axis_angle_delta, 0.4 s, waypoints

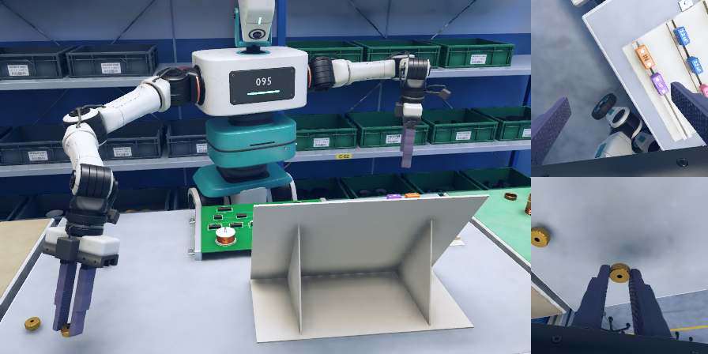R 611 -573 873, 32 -31 -90, 70 71 0, 25. L 330 390 957, 0 0 -100, 80 -60 -1, 128. Base. Camera 1311 -487 1423, -85 36 -40, 39 92 0

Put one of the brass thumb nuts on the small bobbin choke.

right position: -5.1 13.4 1.6; rotation: 0.30 0.90 -0.31 0.3; gripper: 0.0
left position: 0.0 0.0 0.0
base: 0.0 0.0 0.0
